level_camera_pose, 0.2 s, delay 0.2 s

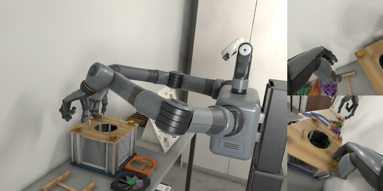R -194 504 1290, 0 100 0, -50 0 -87, 34, tips 16 21 123, 26 72 125, 6 72 125, -13 40 67. L -245 415 1007, 0 100 1, 98 0 -22, 44, tips 17 -17 123, 26 -77 124, 6 -77 125, -13 -40 67. Base. Camera 697, 2 29 96, 100 -6 0
R452626573500600500450500413034t500500500i500500500m500500500r500500500 L439604502500600501598500478044t500500500i500500500m500500500r500500500 B500500500

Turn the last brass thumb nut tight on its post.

R451626573500600500449500414032t500502500i499497500m500496500 Lm500501500
